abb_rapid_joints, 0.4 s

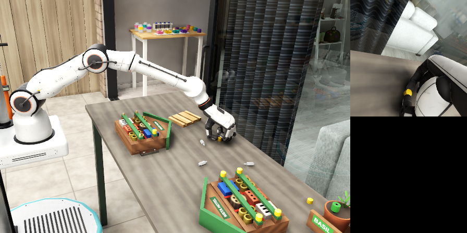R joints 26 52 59 -21 38 8, 812 -368 -2, 0 0 -100, 81 -59 0, 3, tips 24 47 154, 26 80 156, 9 62 96, -14 57 86, -30 57 77. Torso joints 453. Base. Camera 46 -1358 720, 42 79 -44, 89 -45 4
MoveAbsJ [25.9,51.9,59.1,-21.1,37.9,8.1], vmax, fine, tool0;
g_MoveTo 2.6;
Set_thumb [24.4,46.7,154.0];
Set_index [25.9,79.6,156.2];
Set_middle [9.2,61.6,96.0];
Set_ring [-13.5,57.4,85.8];
Set_little [-29.9,57.4,77.3];
Set_torso [453.0];
Set_base [0.0,0.0,0.0];

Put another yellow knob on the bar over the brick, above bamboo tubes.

MoveAbsJ [26.8,44.6,66.7,-18.9,37.2,5.2], vmax, fine, tool0;
g_MoveTo 0.0;
Set_thumb [26.2,58.3,149.1];
Set_index [28.1,67.8,150.3];
Set_middle [9.2,61.6,90.6];
Set_ring [-14.7,58.9,80.6];
Set_little [-30.3,58.9,73.3];
Set_base [0.0,-0.1,0.0];
